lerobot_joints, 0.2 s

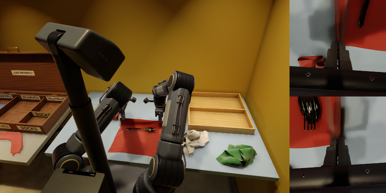R joints -9 48 2 84 -26 54 -63, 537 -130 836, 0 0 -100, 100 -1 0, 2. L joints -48 71 -69 83 -132 -64 68, 540 116 838, 0 0 -100, -100 1 0, 2. Torso joints 465. Base. Camera -358 -233 1634, 81 17 -56, 16 -98 -7
{"right_j1.pos": -8.5, "right_j2.pos": 48.0, "right_j3.pos": 2.1, "right_j4.pos": 84.3, "right_j5.pos": -26.4, "right_j6.pos": 54.4, "right_j7.pos": -62.7, "right_grip.pos": 2, "left_j1.pos": -47.8, "left_j2.pos": 71.1, "left_j3.pos": -68.7, "left_j4.pos": 83.3, "left_j5.pos": -131.8, "left_j6.pos": -63.5, "left_j7.pos": 68.3, "left_grip.pos": 2, "t1.pos": 465.4, "forward.pos": 0.0, "left.pos": 0.0, "turn_left.pos": 0.0}

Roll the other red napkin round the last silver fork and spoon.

{"right_j1.pos": -9.0, "right_j2.pos": 46.1, "right_j3.pos": 2.0, "right_j4.pos": 87.6, "right_j5.pos": -26.6, "right_j6.pos": 53.3, "right_j7.pos": -61.7, "right_grip.pos": 0, "left_j1.pos": -49.9, "left_j2.pos": 70.0, "left_j3.pos": -69.1, "left_j4.pos": 86.8, "left_j5.pos": -131.9, "left_j6.pos": -62.6, "left_j7.pos": 67.4, "left_grip.pos": 0, "t1.pos": 465.4, "forward.pos": 0.0, "left.pos": 0.0, "turn_left.pos": 0.0}
